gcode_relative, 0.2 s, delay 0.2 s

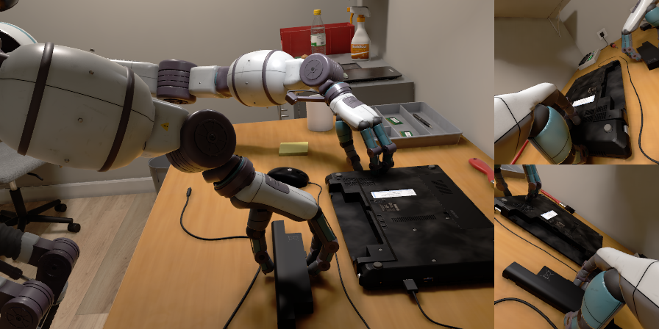R 844 -457 27, 0 0 -100, 100 0 0, 51, tips 22 21 153, 30 93 155, 6 93 155. L 1035 -152 42, 16 -25 -95, -47 83 -30, 41, tips 21 -27 153, 30 -87 154, 6 -88 154. Camera 822 -1090 465, -5 92 -39, 100 1 -9

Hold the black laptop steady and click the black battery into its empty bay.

T1 G91 G1 X0.7 Y0.1 Z-0.2 A0.0 B0.0 C0.0 S33.5
T1 M100 (thumb) 0.7 5.9 -0.8
T1 M100 (index) 0.0 -3.7 -0.7
T1 M100 (middle) 0.1 -2.4 -0.3
T2 G91 G1 X0.0 Y0.1 Z0.0 A0.0 B0.0 C0.0 S23.9
